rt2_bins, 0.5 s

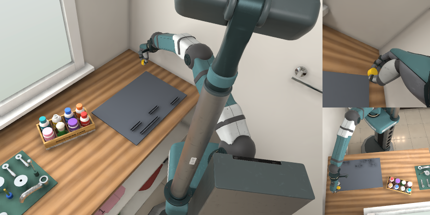R 716 372 125, 0 0 -100, 88 47 1, 20, tips 16 29 124, 24 64 125, 7 64 125. Base. Camera -402 282 1013, 67 -3 -75, 8 -99 11

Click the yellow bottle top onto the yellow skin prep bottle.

0 56 185 151 127 128 159 241 128 128 128 128 128 128 128 128 128 128 128 128
